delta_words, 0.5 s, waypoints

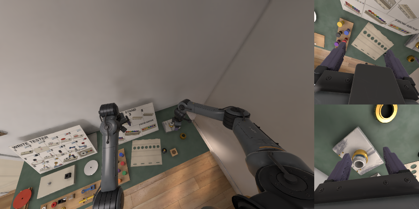R 168 867 380, 0 100 1, -11 1 -99, 74. L -227 636 259, 0 100 0, 84 0 54, 94. Base. Camera 1793, 0 82 57, 100 0 0

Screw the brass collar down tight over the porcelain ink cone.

R right 50 down 20 near 50 ccw 52 L right 0 tipaway 0 B500500500
